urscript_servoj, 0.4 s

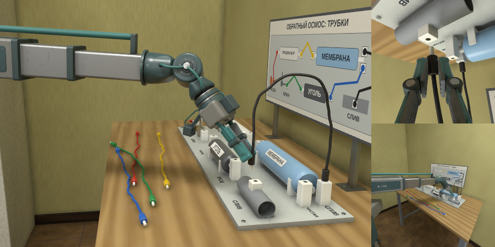R joints 63 87 108 139 -19 -50 30, 380 -777 966, 5 -65 -76, 100 7 0, 13. Torso joints 688. Base. Camera -339 -1092 1209, 81 54 -22, 55 -83 1
servoj([1.1020, 1.5159, 0.108, 0.139, -0.3294, -0.8757, 0.5242])
rq_move(221)
set_torso([0.688])
set_base([0.000, 0.000, 0.0000])

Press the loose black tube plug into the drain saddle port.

servoj([1.1022, 1.4613, 0.107, 0.138, -0.4658, -0.7260, 0.6499])
rq_move(255)
set_base([0.000, 0.000, -0.0001])
